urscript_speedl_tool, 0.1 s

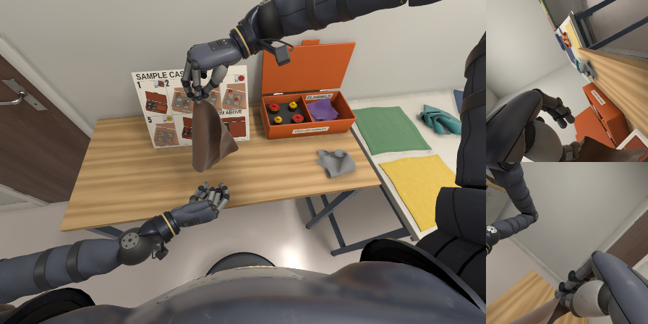R -105 293 357, -44 88 -17, -82 -47 -33, 0, tips 14 42 124, 23 44 124, 6 50 125, -10 43 56, -22 42 50. L -84 490 221, 21 24 95, -98 -1 21, 28, tips 15 -26 124, 23 -68 126, 6 -69 125, -10 -40 67, -21 -39 60. Base. Head -8 58. Camera 1526, 0 85 53, 100 0 0

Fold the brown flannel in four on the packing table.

speedl(in_tool([0.017, -0.001, 0.004, 0.01, 0.32, -0.59]), a=5) # right
rq_move(254) # right
set_thumb([0.000, 0.000, 0.000]) # right
set_index([0.000, 0.000, 0.000]) # right
set_middle([0.000, 0.000, 0.000]) # right
set_ring([0.000, 0.000, 0.000]) # right
set_little([0.000, 0.000, 0.000]) # right
speedl(in_tool([-0.017, -0.002, 0.014, 0.26, 0.01, 0.02]), a=5) # left
rq_move(182) # left
set_thumb([0.000, 0.000, 0.000]) # left
set_index([0.000, 0.000, 0.000]) # left
set_middle([0.000, 0.000, 0.000]) # left
set_ring([0.000, 0.000, 0.000]) # left
set_little([0.000, 0.000, 0.000]) # left
set_base([0.000, 0.000, 0.00])
set_head([0.00, 0.00])
